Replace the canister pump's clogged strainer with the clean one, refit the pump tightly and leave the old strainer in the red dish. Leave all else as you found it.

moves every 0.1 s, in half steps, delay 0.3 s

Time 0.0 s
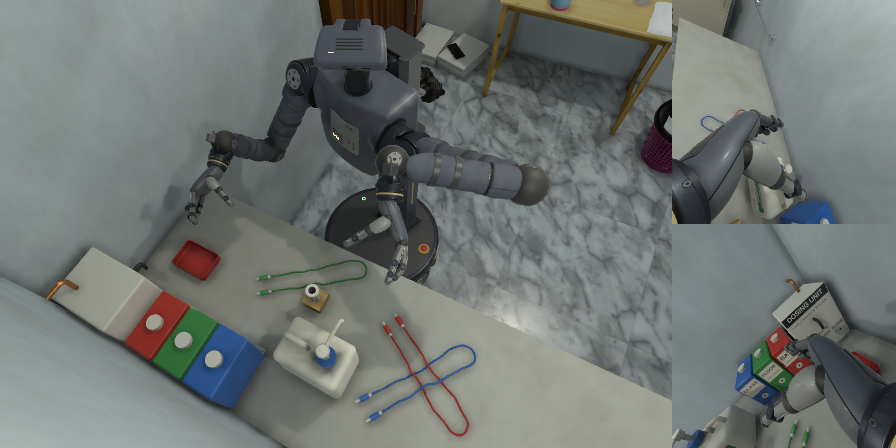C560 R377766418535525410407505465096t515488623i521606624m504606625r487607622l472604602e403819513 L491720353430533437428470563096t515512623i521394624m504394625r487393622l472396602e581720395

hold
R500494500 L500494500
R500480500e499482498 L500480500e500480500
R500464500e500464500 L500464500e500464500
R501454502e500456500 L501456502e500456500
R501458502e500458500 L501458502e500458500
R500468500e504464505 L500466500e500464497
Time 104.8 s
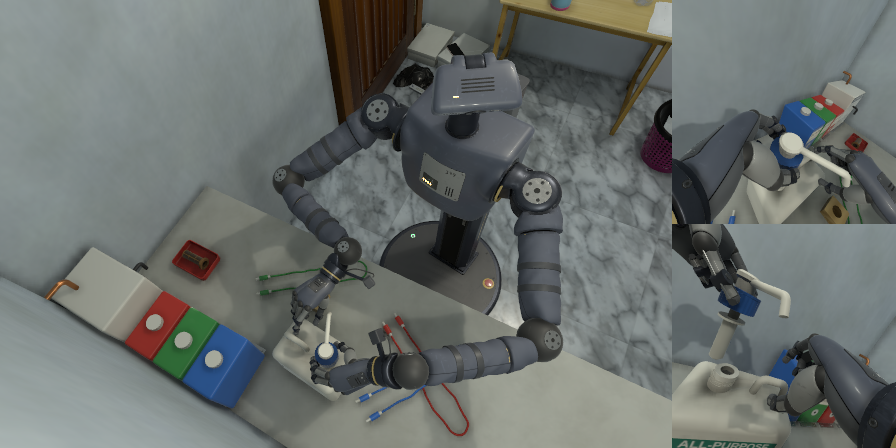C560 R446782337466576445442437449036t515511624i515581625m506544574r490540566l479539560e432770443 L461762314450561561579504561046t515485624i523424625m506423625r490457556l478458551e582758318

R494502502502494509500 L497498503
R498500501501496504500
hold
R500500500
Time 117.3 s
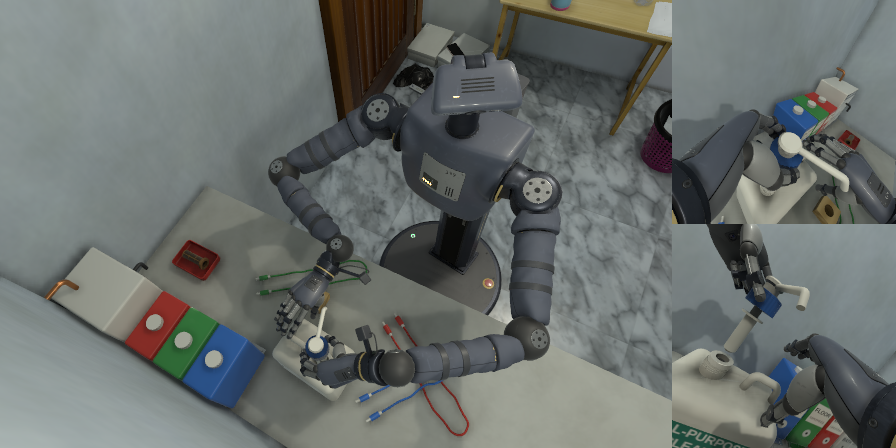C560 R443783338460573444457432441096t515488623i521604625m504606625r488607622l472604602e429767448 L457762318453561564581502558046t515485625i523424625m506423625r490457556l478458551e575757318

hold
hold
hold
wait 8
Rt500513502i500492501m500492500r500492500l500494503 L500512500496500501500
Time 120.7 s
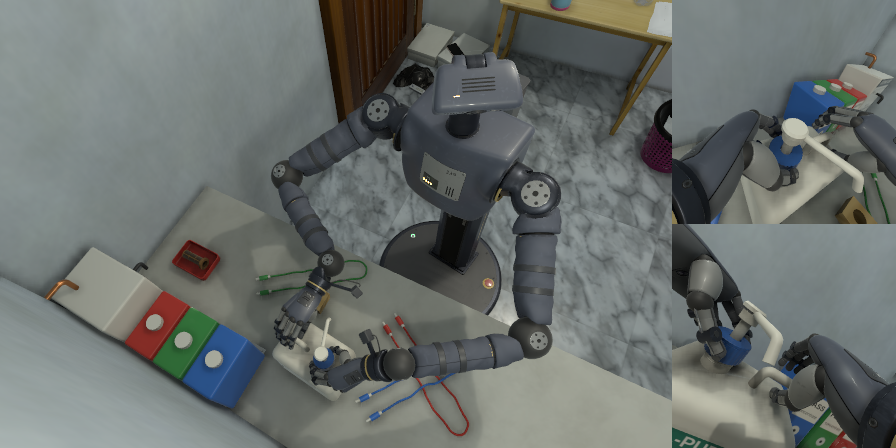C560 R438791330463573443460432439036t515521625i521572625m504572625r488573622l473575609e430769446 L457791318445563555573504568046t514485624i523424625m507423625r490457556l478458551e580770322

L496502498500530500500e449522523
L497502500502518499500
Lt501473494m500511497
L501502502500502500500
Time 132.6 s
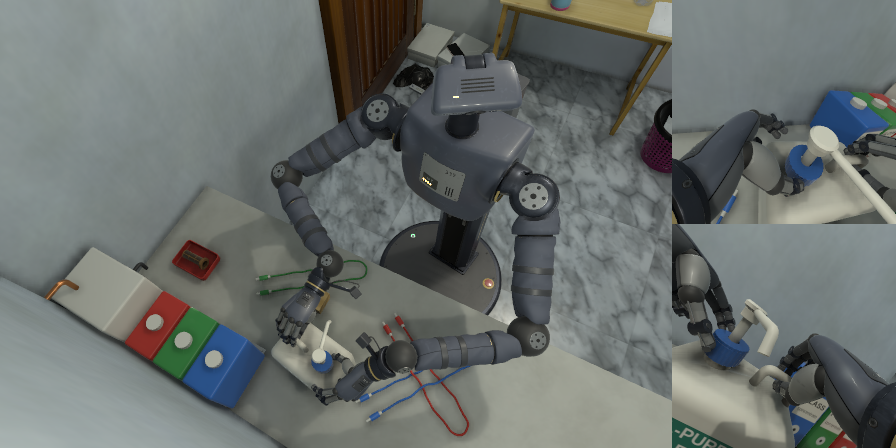C560 R437792330463573443460432439009t515533624i521558624m504557625r487556621l472556609e430769447 L459794307433564537548500588073t515500624i524412626m506412625r490459567l479461560e582777325

Rt501532486 L545498573500498500500t500503500
L512500538500498500500
L476500505500498500500t501503500i500504500
L452500502i501506500
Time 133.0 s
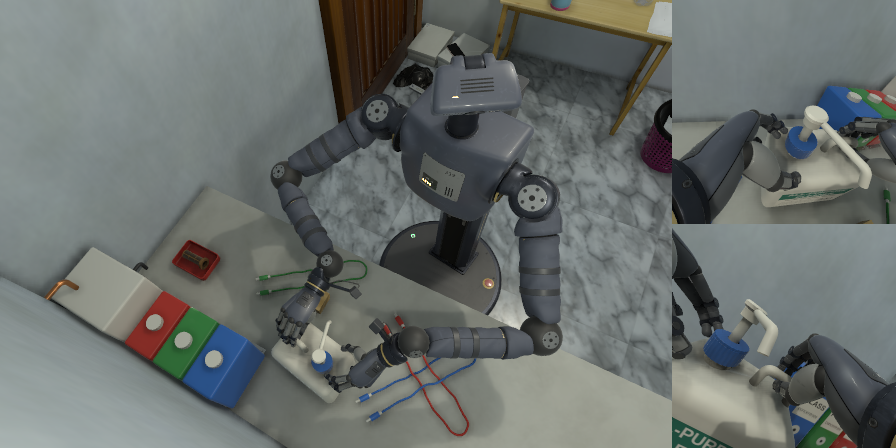C560 R437792330463573443460432439009t515533624i521558624m504556625r487556621l472556609e430769447 L467794317432564535546500589065t514491624i524411626m506412625r490459567l479461560e590779326

L444500515500500500500i502506500
L444500530i502509501
R504494502 L447498533i502511501
L459498493501502502500i501512501m500507500
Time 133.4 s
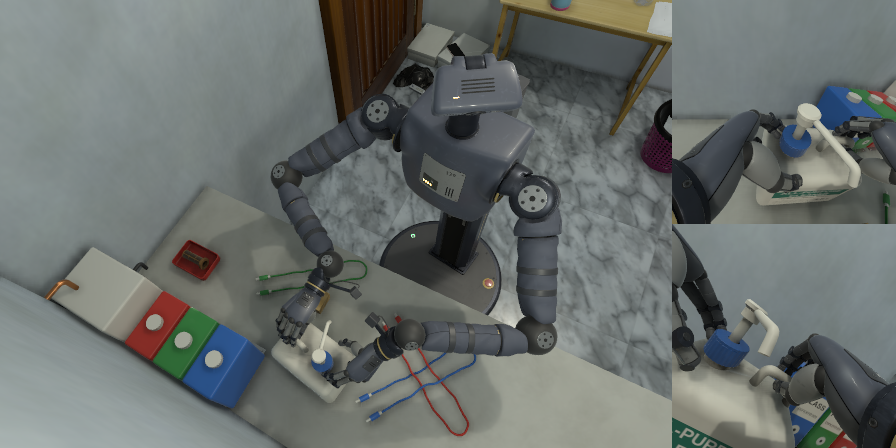C560 R437792330463573443460432439008t515533624i521558624m504556625r487556621l472556609e430769447 L461794318430564532542501591072t515494624i523405624m506409625r490459567l479461560e585782327

L478498447i500509501m500509500
R506496498 L496498450i499501500m500504500
Rt501531486i500488496r502493497 L519500473i499496500m500500501
L530500482t499498500i499495500m500498500
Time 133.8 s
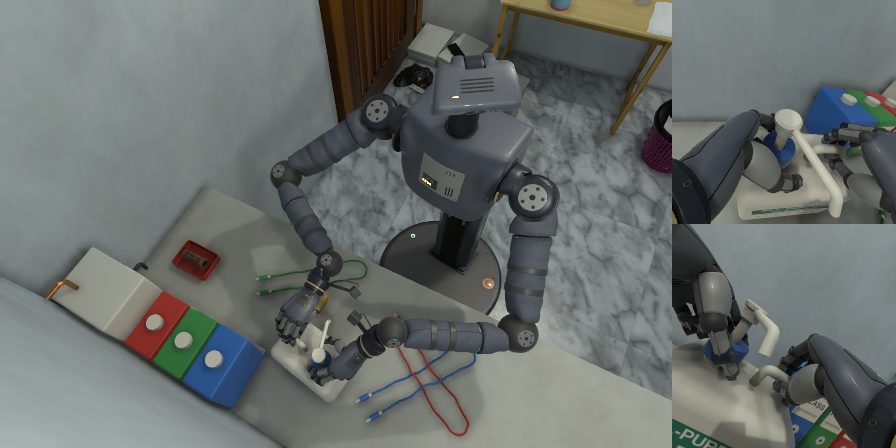C560 R437792331463573443460432439009t515533624i521558624m504556625r487556621l472556609e430769447 L453794316430564533543500590065t515495624i525417626m506412625r490460566l479461560e576780328

L528498481t498496500i500496500
Rt500530487r501494497 L523500475
Rt500529487i499489495m500493496 L521500476t498494500
Rt500528488i499489496r500495497 L527500503t498493500e523506502
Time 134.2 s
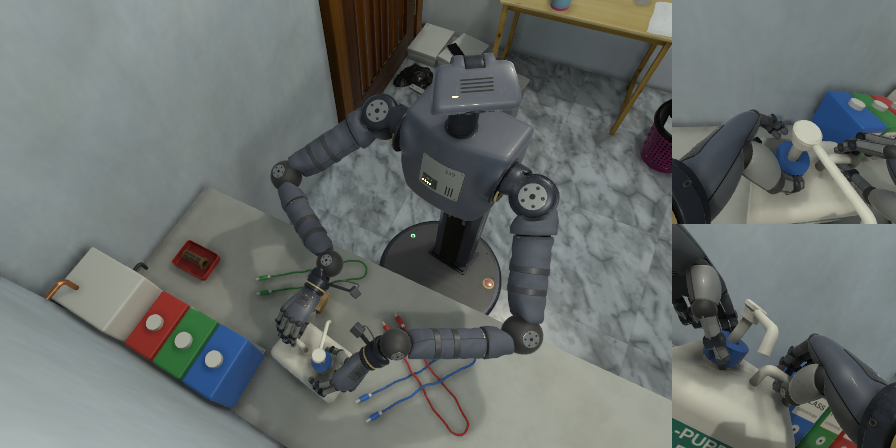C560 R437792330463573443460432439009t515533624i522558625m504557625r488556621l472556609e430769447 L456794313430564533543500590071t516498624i524413626m506412625r490459567l479461560e579779326

Ri499490496 L532500533t499493500e528516508
Rt500529488m501493497 L533500550t500498500e531518508
L529498549t501501500e525514507
Rt501529487i499488495r501495498 L507500529t501502500
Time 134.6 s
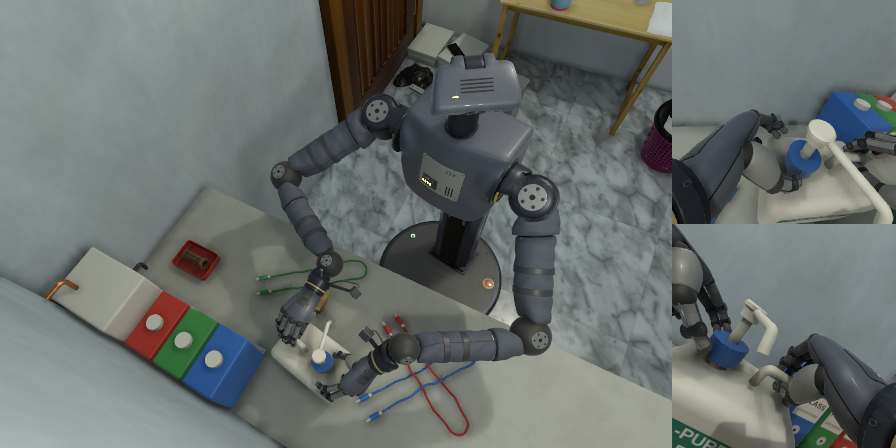C560 R437792330463573443460432439009t515533624i521558625m503556625r488556621l472556609e430769447 L461794312430564533543500590067t514494624i524412626m506412625r490459567l479461560e584779326

L482500513t501502500
L464500513i500507500
Rt501531486m500492496 L455500521i501508500
L456500528i501510501
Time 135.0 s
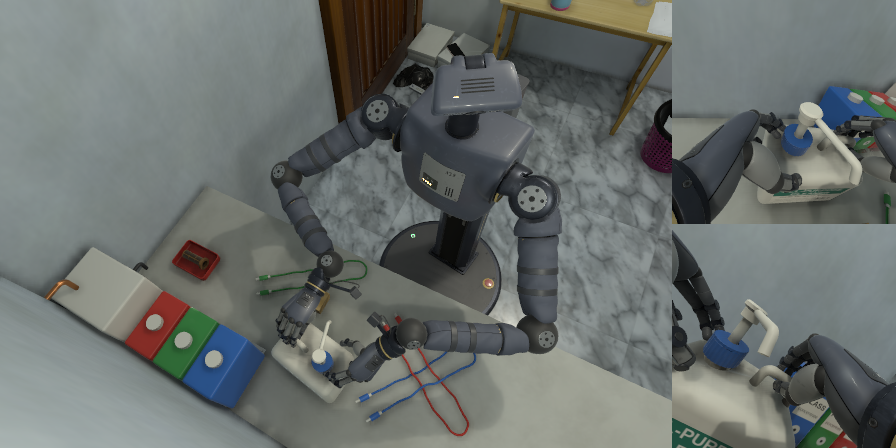C560 R437792330463573443460432439009t515533624i521558625m504557625r488556621l472556609e430769447 L465794318430564532542501591070t515493624i523406625m506412625r490459567l479461560e589782327

R504494502 L461498531500502500500i502511501
L484498506500492500500i501512501m501506500
L507496478500484500500m501508500
L515496474500488500500i500507500m501507500
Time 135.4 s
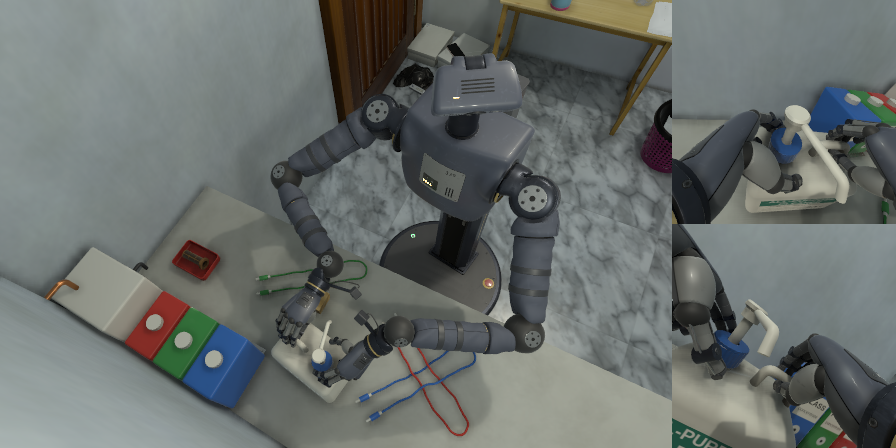C560 R437792330463573443460432439008t514534624i521558625m503557625r488556621l472556609e430769447 L456794321430564531541501591072t515494624i524408625m505406625r490459567l479461560e579783329

L509498486500494500500i499504500
Li499500500m500499500
Li499495500
Li500494500
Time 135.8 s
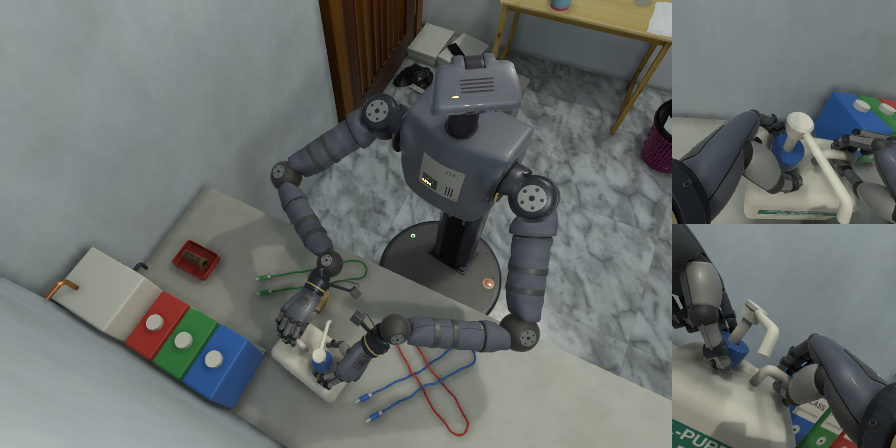C560 R437792330463573443460432439009t515534624i521558625m503557625r488556621l472556609e430769447 L457794317428564526534500594064t515494624i524418625m507414625r490459567l479461560e579784329

hold
hold
hold
hold
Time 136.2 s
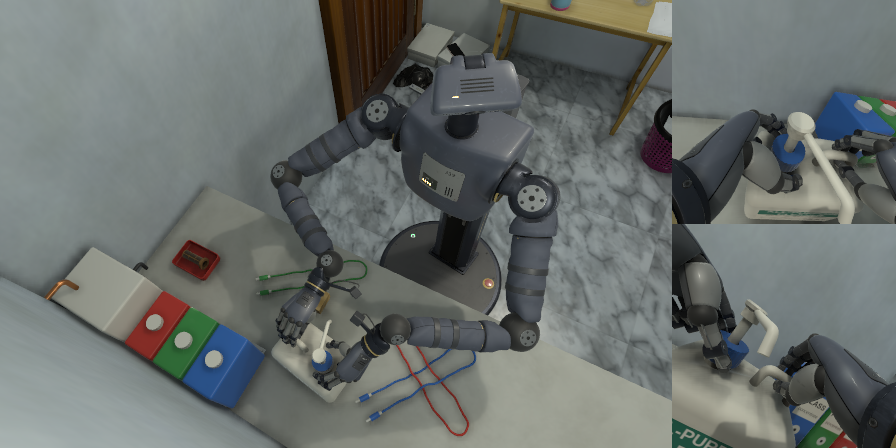C560 R437792330463573443460432439009t515534624i521558625m503557625r488556621l472556609e430769447 L457794317428564525533500594067t515494624i524413625m506412625r490459567l479461560e579784329

hold
L504498502
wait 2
L501498502
hold
Lt500494500i500505500m500504500
Lt500486500i500512500m500512500
Li500512500m500512500
Lt500495500i500502500m500502500r500500499
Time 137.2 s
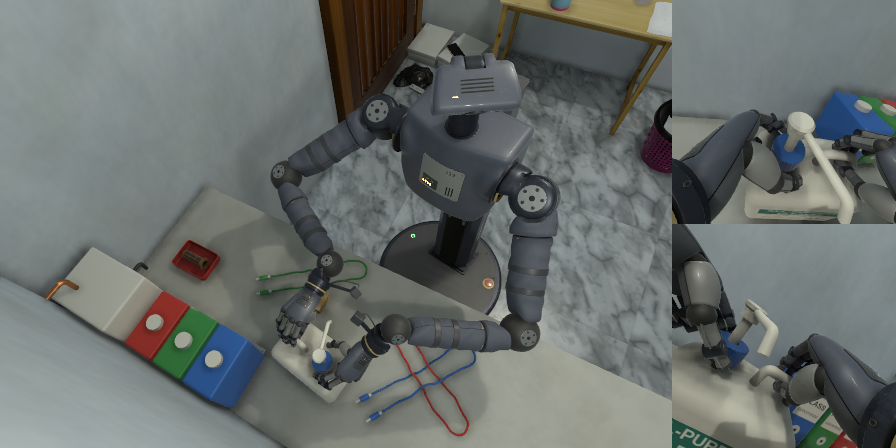C560 R437792330463573443460432439009t515534624i521558625m503557625r488556621l472556609e430769447 L457794317428564525533500594067t515494624i524412625m506412625r490459567l479461560e579784329

Lt501480496i499509499m499508498r500500497l500500498
Lt504459486i498520496m499518494
L501498502500502500500t506449477i497528493m499526491r500500497l501500497
L500498500500506500500t506451478i497528493r500500497
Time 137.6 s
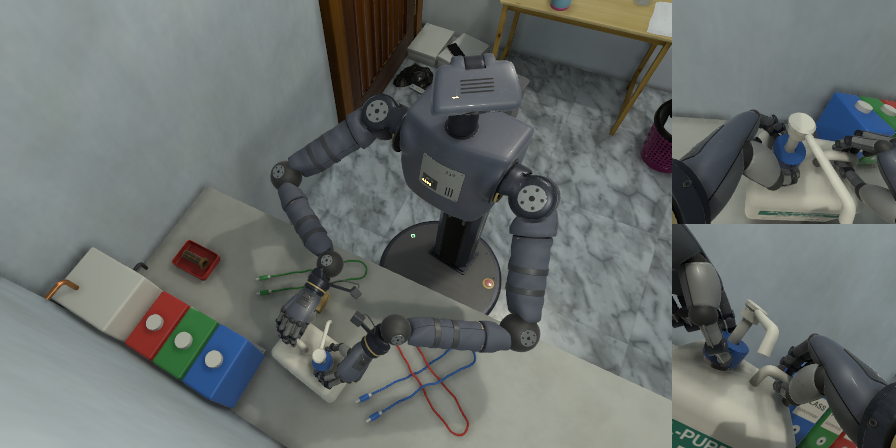C560 R437792330463573443460432439009t515533624i521558625m503557625r488556621l472556609e430769447 L457794316428564525533500594050t515484624i524419625m506419625r490459566l479461560e579784329

L499498498500510500500t507448475i497533491m500530490l501499498
L496498495500518500500t506451478i498531492m500528491r500500497l500500498
L495498494500526500500t504456482i498526494m500524493l500500498
L495498497501532502500t502461486i498521496m499518495r500500497l500500498
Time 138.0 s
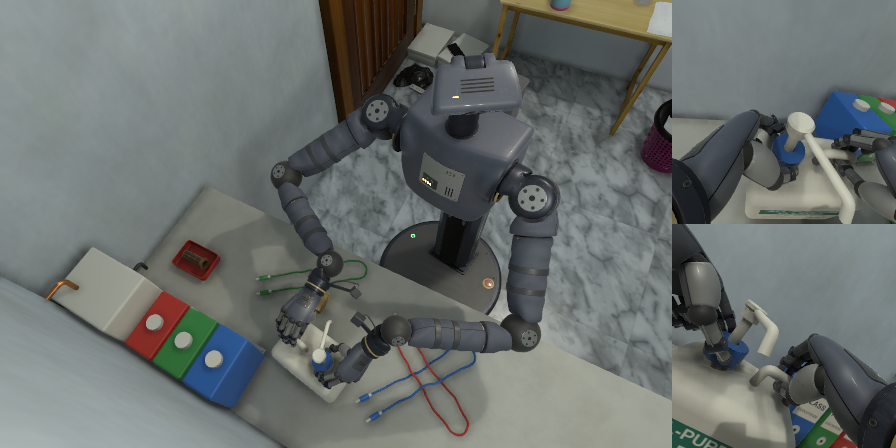C560 R437792330463573443460432439009t515533624i521558625m503557625r488556621l472556609e430769447 L457794317428564527536500593045t515481624i523420625m505420624r490460562l479461556e579783329

Rt502531486i500487495r501496498 L496498498501534502500t501468491i499516497m500513497l500499498
L496498498500536500500t499476495i500512499m501509499r500499497l500499498
L494498500500536500500t497485497i500507499m501504500l500499498
L496498501500536500500t496488498i500505500m501502501r499499498l500499498
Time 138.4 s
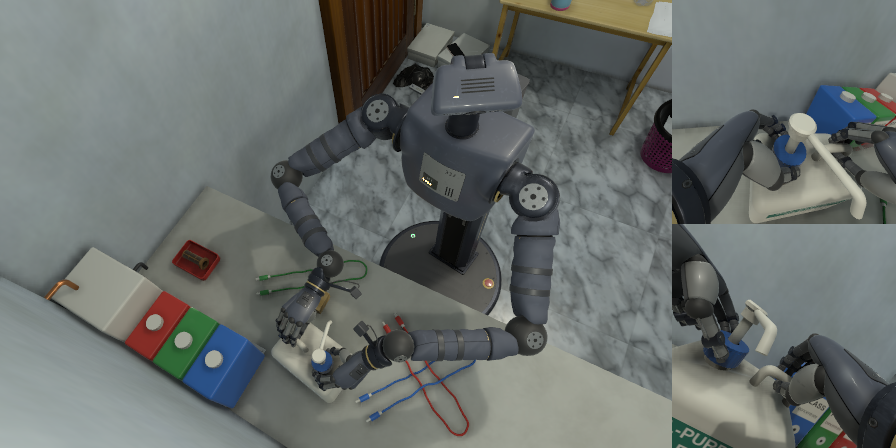C560 R437792330463573443460432439009t515533624i521558625m503557625r488556621l472556609e430769447 L457794316435564541553500585046t517483625i523422625m505423624r491460559l479460554e581778326

Ri499488495r500497499 L494498502501536502500t495490498i500503500m501500501r499499499
R504496499 L495498504501536502500t495484497i500507500m501503500r499498499
L499498498500530500500t498473493i499512498m500512497r500499501l500500501
L502498499500522500500t500458486i499521496m500520494
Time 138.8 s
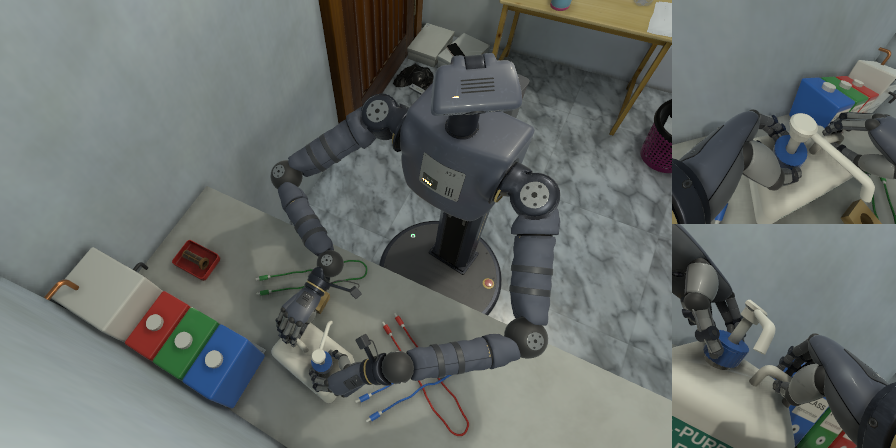C560 R437792331463573443460432439009t515533624i522558625m503556625r488556620l472556609e430769447 L456794315448564557574500567048t517485625i523421625m506421625r490459556l478459551e577772323

L503498500500516500500t502449478i498526493m500525492
L503496500500510500500t501450479i498525494m500524493r500499499
Lt499453481i498523495m500522494l500500499
Lt498459485i499520496m500520495
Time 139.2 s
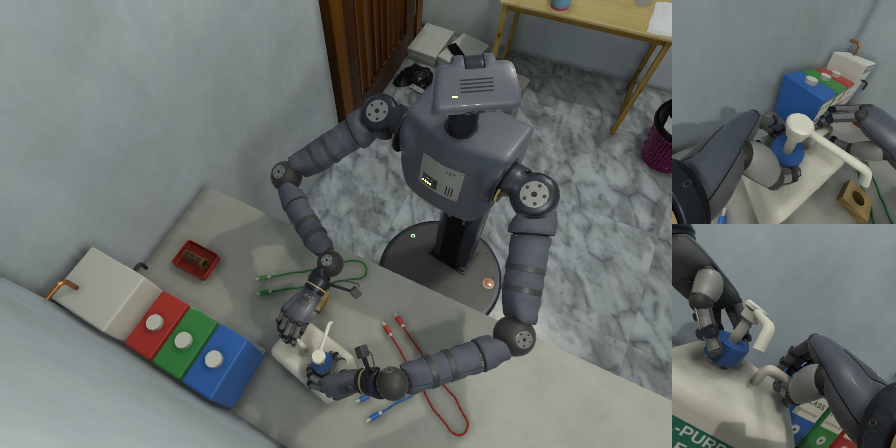C560 R437792330463573443460432439008t515533624i521558625m503556625r488556621l472556609e430769447 L456794316458564564583500555046t518484625i524422625m506422624r490458557l478458552e573772324

Lt496466489i499516497m500516496
Lt494474493i499512498m500512498r500500499
Lt493482496i500508499m500508499
Lt493487498i500506500m501506500
L503498500500508500500t494488498i500506500m501506500
L501498502500512500500t494482496i500509499m501509499
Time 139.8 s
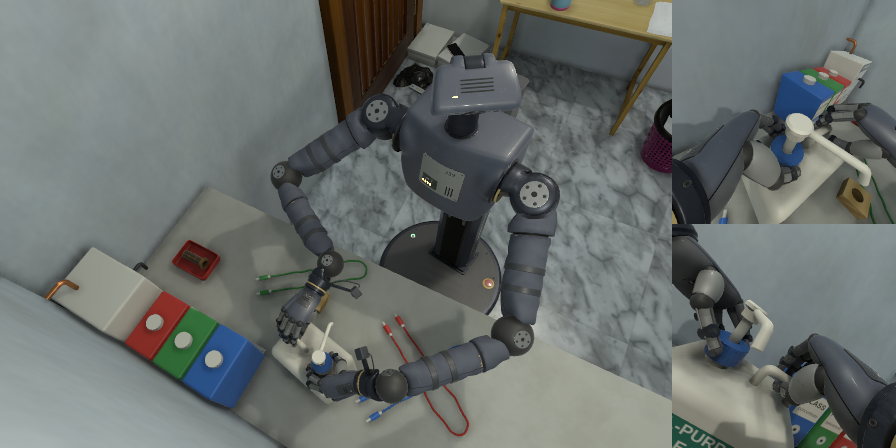C560 R438792330463573443460432439008t515533624i521558625m503556625r488556620l472556609e430769447 L456794315459564565584500554047t517483625i523422625m506421625r490457556l478459551e572772324

L502500499500514500500t497473493i499513498m500514497r500500501
L502496499498516501500t499463488i498518496m500520494e472510514
L502496499498514501500t499461486i498519496m500521494e458540534
L506500498500508500500t500460486i499520496e462544536
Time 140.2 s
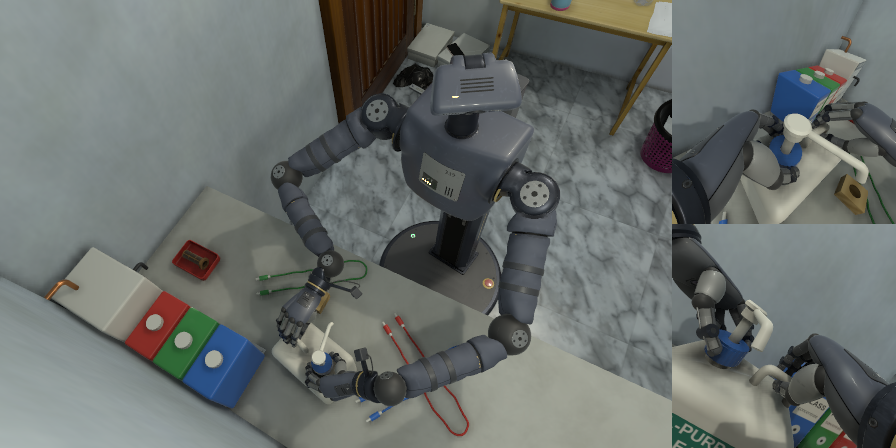C560 R438792330463573443460432439008t515533624i521558625m503556625r488556620l472556609e431769446 L456794316462564567587500549047t515483625i524422625m507420625r490457556l478459551e570771325

Ri499486495 L506502498502504499500t499461487i499519496r500500499e479522521
Lt498465488i499518496m499519495
Lt497470492i498514498m499515497
Lt496477494i499511498m500512498
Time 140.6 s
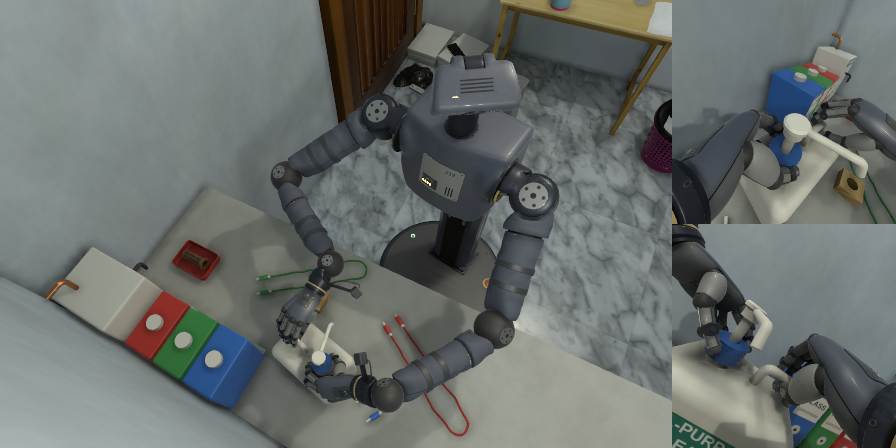C560 R438792330463573443460432439008t516534624i521558625m503556625r488556620l472556609e431769446 L456794316466564569590500544045t516482625i524423625m507421625r490457557l478459551e563778330

Rt500530486i499487494r500499500 Lt495481496i499509499m500510499
Rt500529487 Lt495485497i500508499m500509499
Lt495486497i500507499m500508499
Rt500530486r500498499 Lt496482496i499509499m500511498
Rt501532485i499486494r500497499 Lt498491499i499504500m500505500
Ri499485494m501492496 Lt500501500i499500500m500500501
Rt501533485 Lt500502500i500499500m500498500
Lt500503500i500498500m500497500
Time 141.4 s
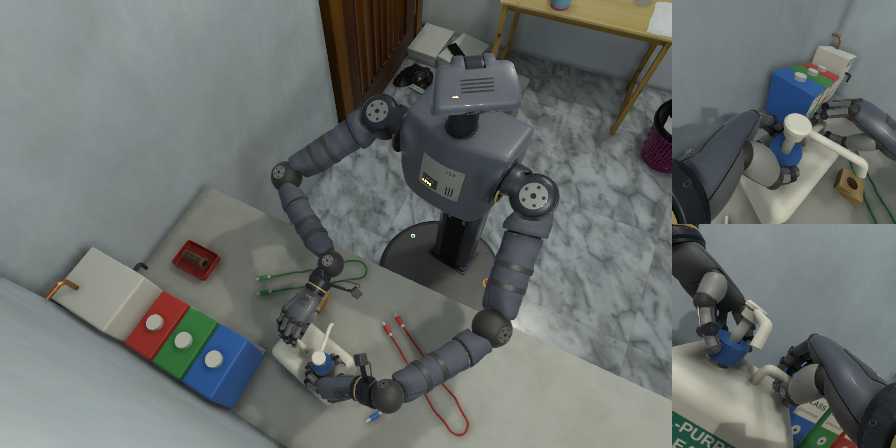C560 R438792330463573443460432439008t516534624i521558625m503556625r488556621l472556609e431769446 L456794315467564569590500543047t515483625i524422625m506420625r490457556l478459551e562778331

Lt500504500i500497500m500497499
Lt500510500i500492500m500492500r500501502l501501502
Rt500532485 Lt500508500i500492500m500494500r500501504l500501503
Lt500505500i500496500m500498500r500503505l501503504
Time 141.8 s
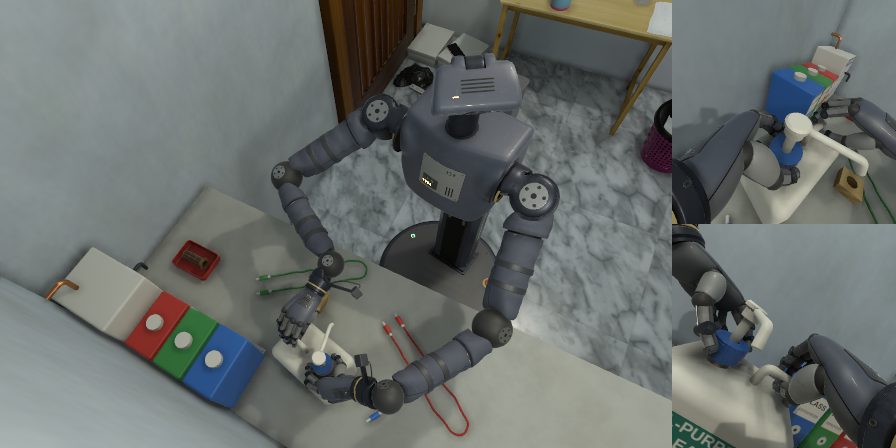C560 R438792330463573443460432439008t516534624i520558625m503556625r488556621l472556609e431769446 L456794315467564570590500543052t515485625i524419626m507417626r490457556l478459551e562778331

Li500501500m500503500r500501506l501501505
hold
Rt500531486i500486494 Lt500499500r500499503l500500503
Lr500500502
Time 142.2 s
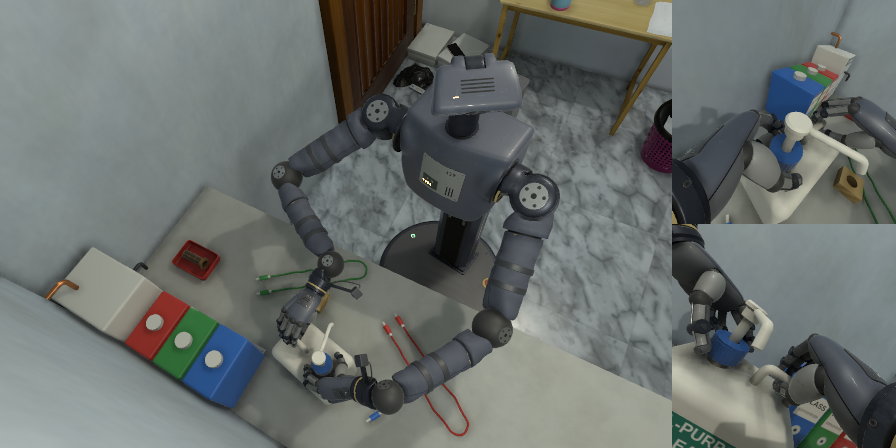C560 R438792330463573443460432439008t515534624i520558625m503556625r488556621l472556609e431769446 L456794315468564570591500542067t515493625i524412626m507411626r490459560l478461555e562778331

L501498502500498500500l500500502
L501498502500492500500r500501501
L502498499500486500500r500501501
L503498497500482503500
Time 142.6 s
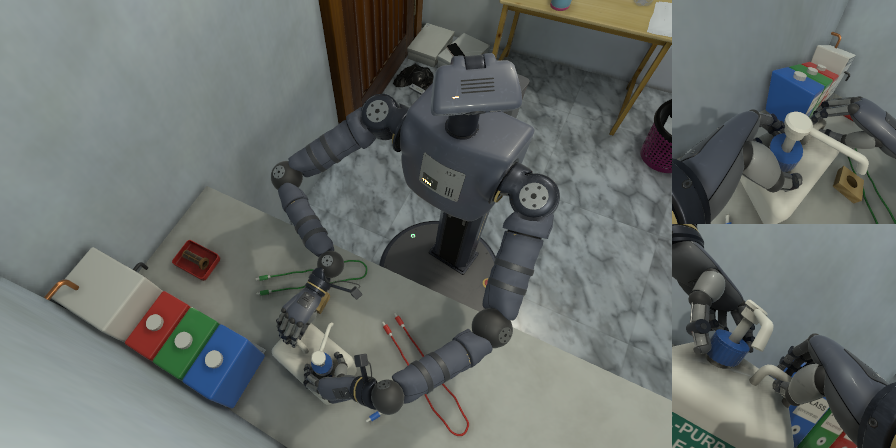C560 R438792330463573443460432439008t516534624i521558625m503556625r488556621l472556609e431769446 L456794315467564570590500543064t515493625i524413626m507414626r490459565l478461558e562778331

L503500497500476500500
L504500502500470500500
L504498505500468500500
L505498506500468500500
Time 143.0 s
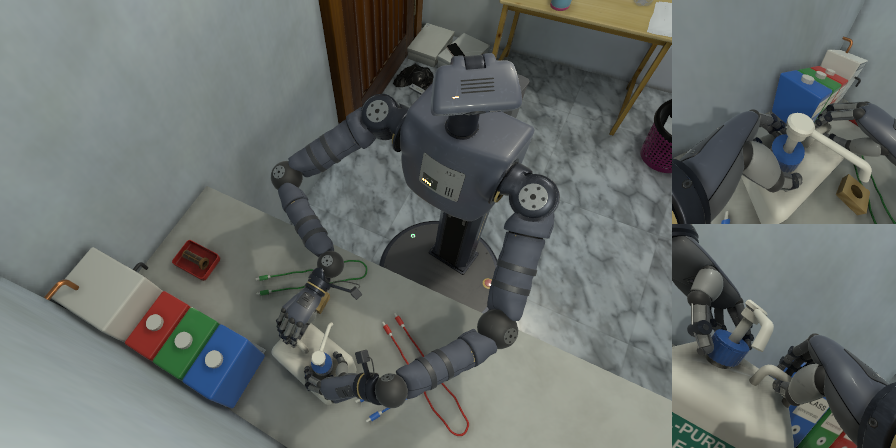C560 R438792330463573443460432439008t515534624i521558625m503556625r488556621l472556609e431769446 L456794314459564565585500553064t515493625i524413626m507414626r490460566l479461559e566780331

L504498505500468500500
L504500505500468500500
L502498506500472500500
L504498505500476500500
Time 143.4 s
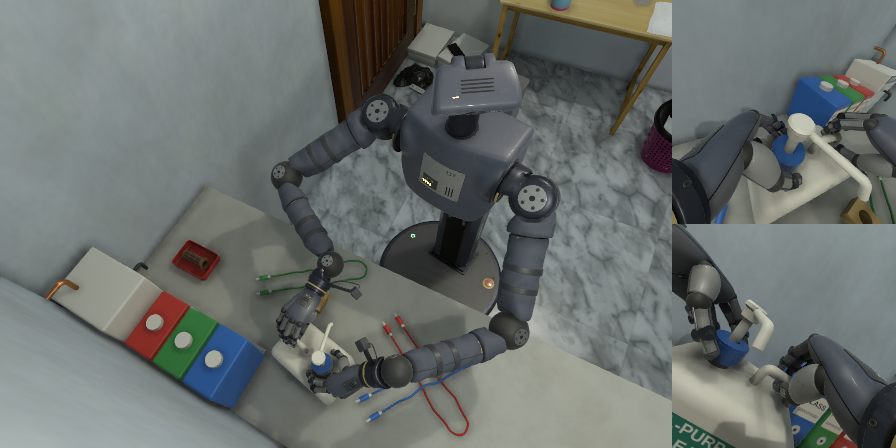C560 R438792330463573443460432439008t515534624i521558625m503556625r488556621l472556609e431769446 L456794314445564554570500572064t515493625i524413626m507414626r490460566l479461559e573784331

L503498503500480500500
L501498502501486502500
L500498503501492502500
hold
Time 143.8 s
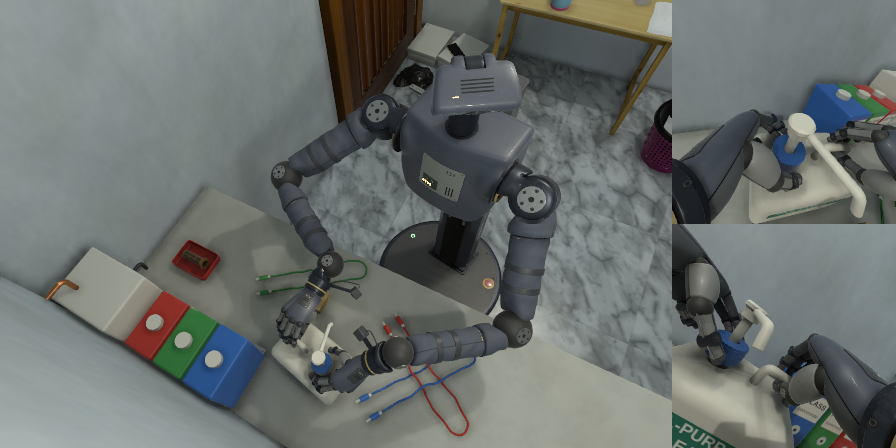C560 R438792330463573443460432439008t515534624i521558625m503556625r488556621l472556609e431769446 L457794315435564541554500584064t515493625i524413626m507414626r490460566l479461559e576788333

hold
Lt500501500m500501500
Lt500492500i500508500m500510500
Lt500489500i500511500m500512500
Li500511500m500506500
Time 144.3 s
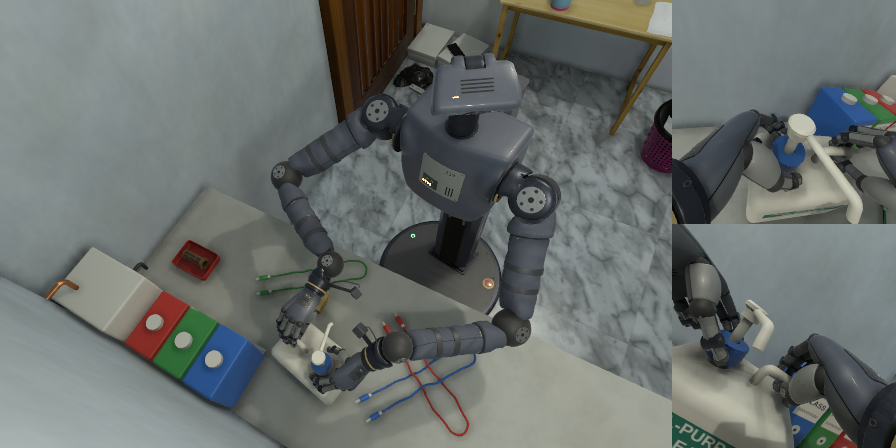C560 R438792330463573443460432439008t515534624i521558625m503556625r487556621l472556609e431769446 L456794315433564538549500587064t515493625i524413626m507414626r490460566l479461559e576789334

Lt500502499m500500499
Lt500489498i499505499m500508497
Lt502466491i498516496m499519494r500499498l500500498
Lt505447479i497526492m499528490r500500497l501500497
Lt506445476i497528492m499528489
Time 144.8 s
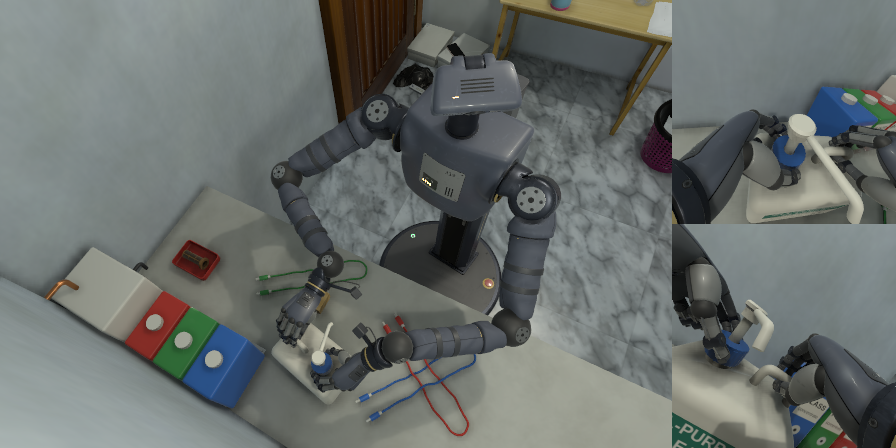C560 R438792330463573443460432439008t515534624i521558625m503556625r487556621l472556609e431769446 L456794315433564538549500587051t515488624i524422626m507421626r490460566l479461559e576789334

Rt499531486i499485494 L503498500500504500500i497529492m499530489r500500497l501499497
L500498500500510500500t506450479i497527492m499528490r500500497
L499500498497516500500t505456484i497523494m499524492l500500498
L499500498498522501500t503463489i498518496m499519495r500500497l500500498
L499498498500528500500t500471494i499514498m499515497l500500498
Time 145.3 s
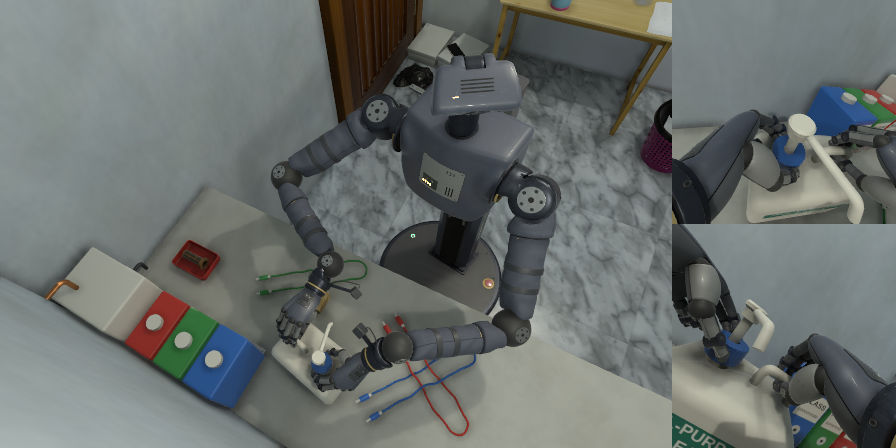C560 R438792330463573443460432439008t515534624i521558625m503556625r487556621l472556609e431769446 L456794315434564539551499586046t515484624i524424625m507423625r491460562l479461556e576789334

L499498498502532499500t498480497i500509499m500510499r499499497l500499498e484480490
L497498500502532499500t496486498i500506500m500506500r499499497l500499498
L497500503500532500500t495489498i500504500m501503500l500499498
L497500505500528500500t494491499i500504500r500499499
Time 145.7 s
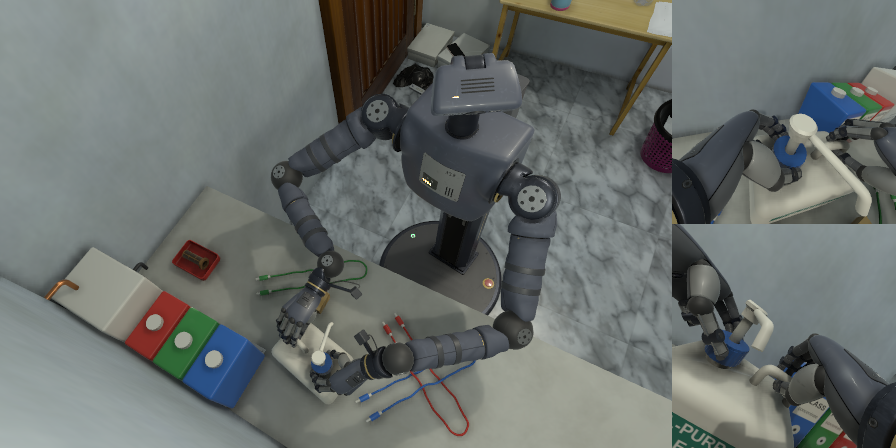C560 R438792330463573443460432439008t515534624i521558625m503556625r487556621l472556609e431769446 L456794314442564550565500576046t518486625i523424625m506425625r491460559l479460553e575784330

L495500507503520500500t494485498i500506499m501504500r500498500
L495500510503512500500t498476495i499512498m501509499r500499501l500500501
L496500511500508500500t501463489i499519496m500515496r500499501
Lt502459487i498521495m500518495r500499500
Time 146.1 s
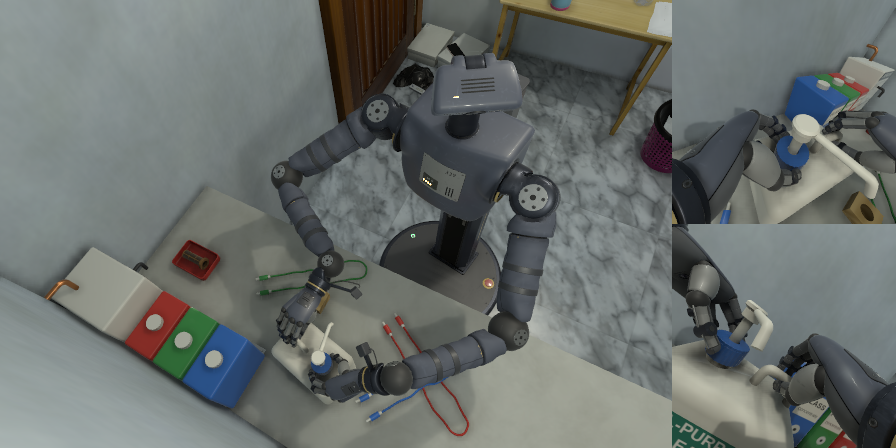C560 R438792330463573443459432439008t515534624i521558625m503556625r488556621l472556609e430769447 L457794313451564559577500564047t516486625i524423626m506426625r490459556l478459551e572782330

Lt502461488l500500499
Lt501464490i498519496m500516496r500499499
Lt501469492i499517497m500514497l500499499
Lt500476495i500513498m500510498
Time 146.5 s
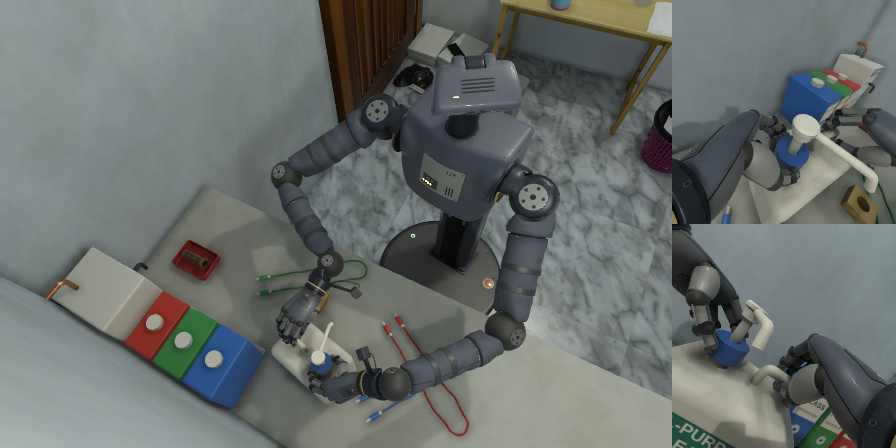C560 R437792330462573443459432439008t515534624i521558625m503556625r487556621l472556609e430769447 L456794313454564562580500560045t515485624i523423625m506425625r490457557l478459551e570781330

Lt500488498i500506499m500505499
Lt500499500i499500500m500501500l500501500
Lt500501500i499499500m500499500
Lt500502500i500497500m500497500
L500500506t500503500i500496500m500497500
Lt501508500i500492500m500492500r500501502l501501502
Lt501506500i500494500m501491500r500503504l501501505
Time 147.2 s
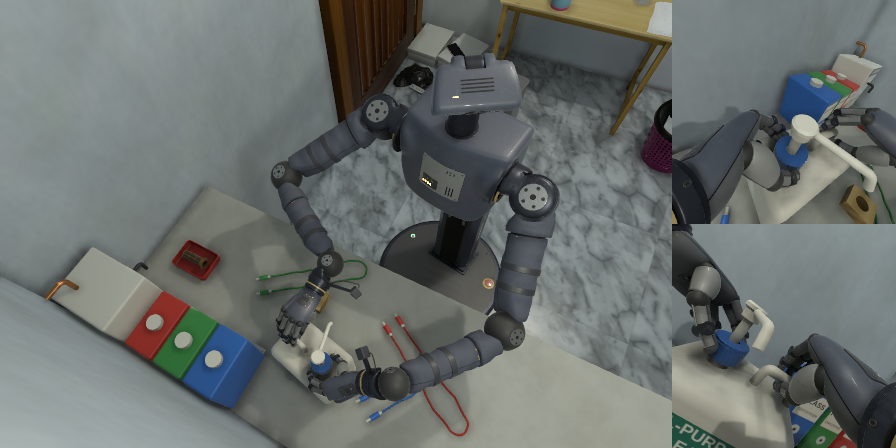C560 R437792330463573443459432439008t515534624i521558625m503556625r487556621l472556609e430769447 L456794314454564562581500559050t514487625i523421625m506423625r490457556l478459551e570781330

Lt500503500i501497500m501494500r500501503
Lt500499500i501500500m500499500r500501506
Lm500501500l500500502
L501500502500496500500r500501505
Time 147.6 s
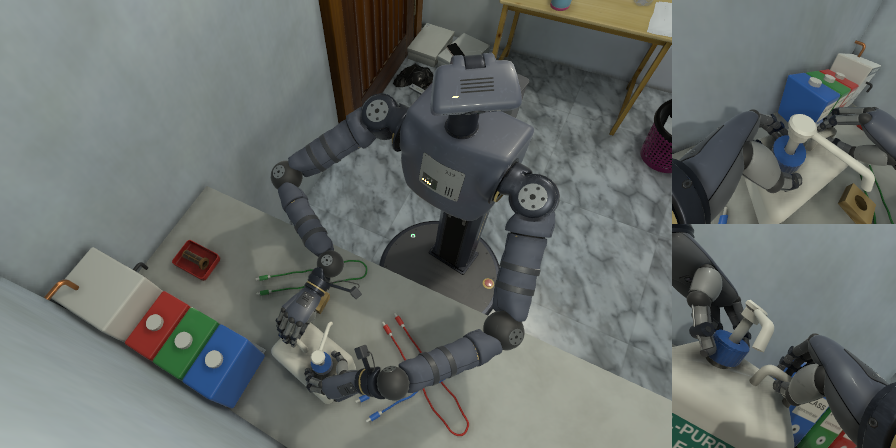C560 R437792330463573443459432439008t515534624i521558625m503556625r487556621l472556609e431769447 L456794314455564562581500559064t515494625i523414625m506414625r490459559l478460554e569781330

L503500503500492500500r500500502l500500502
L502498506500486500500r500500502
L501496507500478500500r500500501l501500502
L502498509500472500500
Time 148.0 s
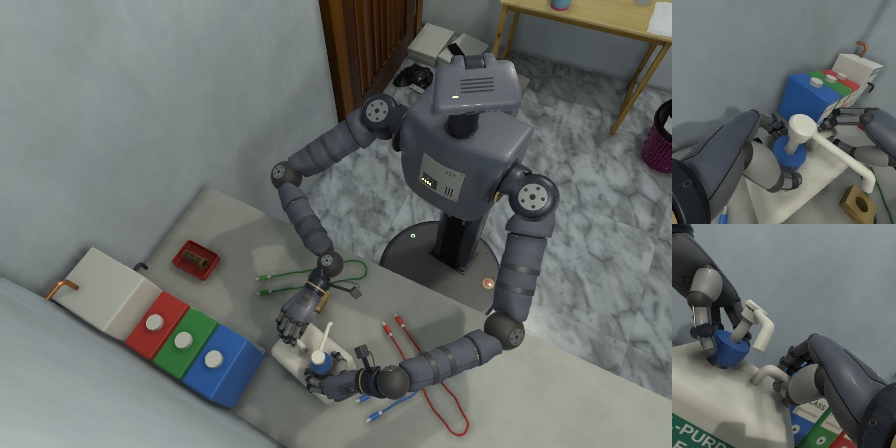C560 R437792330463573443459432439008t515534624i521558625m503556625r487556621l472556609e431769447 L456794314454564561580500560063t515492625i524414625m506415625r490459565l478460557e570781330

L504500507500468500500
L504498505500470500500l500501501
L504498505500472500500
L503498503500478500500
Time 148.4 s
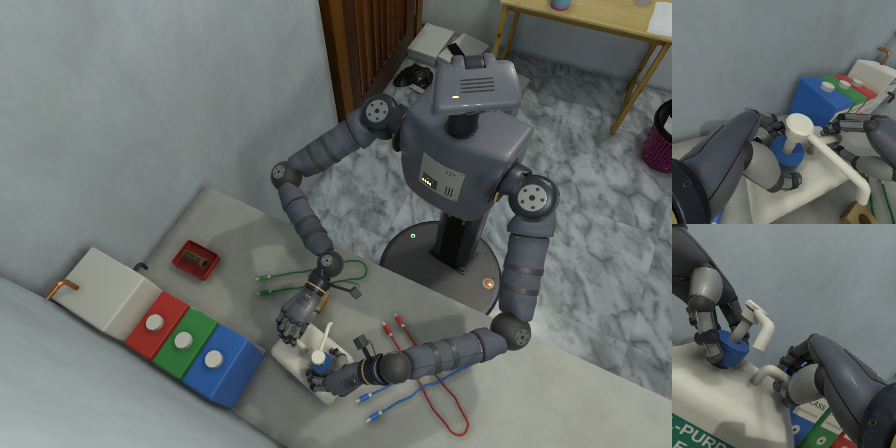C560 R437792330463573443460432439008t515534624i521558625m503556625r487556621l472556609e431769446 L456794315444564552568500573063t515492625i524414625m506415625r490459566l479460559e574783330

L503498503500486500500
L501498502500492500500
hold
Rt499530487r501498500
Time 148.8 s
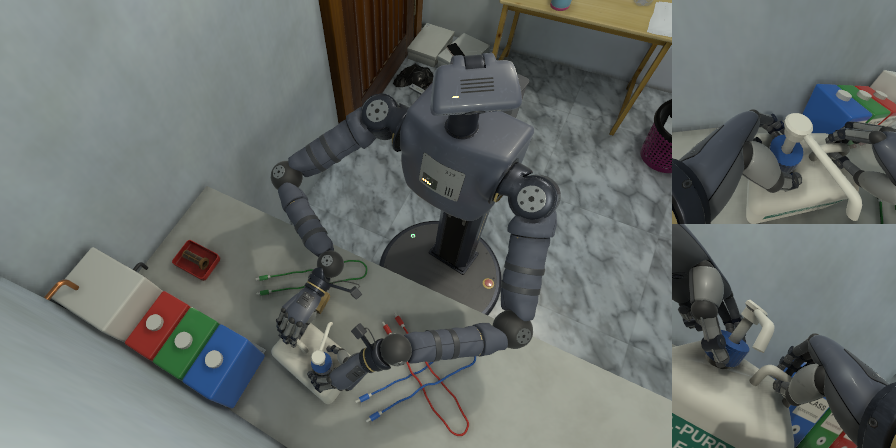C560 R437792330463573443460432439008t515534624i521558625m503556625r487556621l472556609e431769446 L456794316435564541553500585063t515492625i524414625m506415625r490459566l478461560e576787332

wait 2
L503498500498500501500t500496500i500505500m500505500
L503500497t500489500i500512500m500512500
L503500497t500489500i500512500m500512500
Lt500489500i500505500m500501500
